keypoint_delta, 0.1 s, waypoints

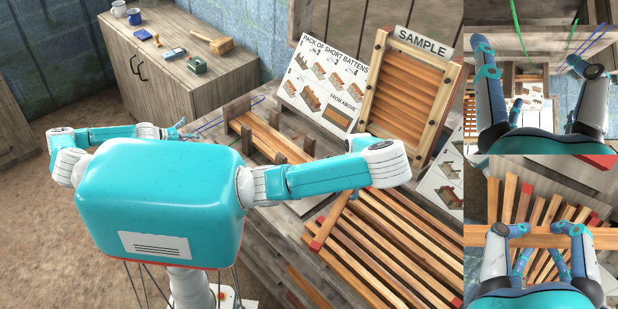R 322 1090 884, 0 100 0, 98 0 21, 41, tips 0 -29 122, 28 0 122, 0 26 121, -25 0 121. L -252 1161 1240, 61 64 47, -79 54 30, 100, tips 0 57 123, 90 0 114, 0 -57 123, -90 0 114. Base. Camera 2093, -4 71 70, 100 6 0

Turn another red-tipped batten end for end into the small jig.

R470495548521501489480501513t500509497i484502493m499487495r513502495 L500500500503498499496503501t500500500i504500496m500500500r496500497 B500500500
